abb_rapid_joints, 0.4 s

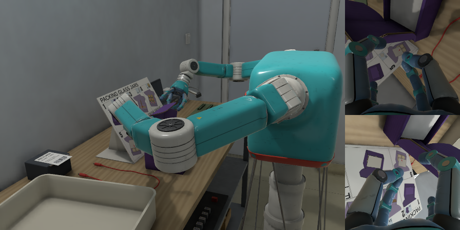R joints 59 50 -47 100 93 -62 -17, 500 -99 181, 15 68 -72, 29 67 68, 72, tips 0 -7 123, 40 0 123, 0 79 121, -9 0 124. L joints 53 69 -50 104 116 -53 0, 481 203 180, 15 -74 -66, -80 30 -52, 73, tips 0 8 124, 40 0 123, 0 -78 121, -7 0 123. Torso joints 472. Base. Camera -22 1080 584, 38 -87 -32, -92 -39 -3
T_ROB_R: MoveAbsJ [58.9,49.9,-47.0,100.4,93.5,-62.0,-16.5], vmax, fine, tool0;
T_ROB_R: g_MoveTo 72.0;
T_ROB_R: Set_thumb [0.0,-6.9,123.0];
T_ROB_R: Set_index [39.8,0.0,123.2];
T_ROB_R: Set_middle [0.0,78.5,120.6];
T_ROB_R: Set_ring [-8.5,0.0,123.8];
T_ROB_L: MoveAbsJ [52.9,69.5,-49.7,103.7,115.6,-53.3,0.1], vmax, fine, tool0;
T_ROB_L: g_MoveTo 72.6;
T_ROB_L: Set_thumb [0.0,8.2,123.8];
T_ROB_L: Set_index [39.9,0.0,123.2];
T_ROB_L: Set_middle [0.0,-77.8,120.6];
T_ROB_L: Set_ring [-7.2,0.0,123.2];
Set_torso [472.5];
Set_base [0.0,0.0,0.0];

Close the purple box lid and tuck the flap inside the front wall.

T_ROB_R: MoveAbsJ [57.6,49.7,-46.5,100.8,94.8,-60.8,-4.6], vmax, fine, tool0;
T_ROB_R: g_MoveTo 71.4;
T_ROB_R: Set_thumb [0.0,-7.1,122.7];
T_ROB_R: Set_index [40.6,0.0,123.4];
T_ROB_R: Set_ring [-5.6,0.0,122.6];
T_ROB_L: MoveAbsJ [54.0,67.9,-50.5,105.2,113.4,-52.9,1.4], vmax, fine, tool0;
T_ROB_L: g_MoveTo 70.6;
T_ROB_L: Set_thumb [0.0,5.8,123.3];
T_ROB_L: Set_index [40.2,0.0,123.5];
T_ROB_L: Set_middle [0.0,-78.3,120.5];
T_ROB_L: Set_ring [-6.6,0.0,122.5];
Set_base [0.2,0.0,0.0];
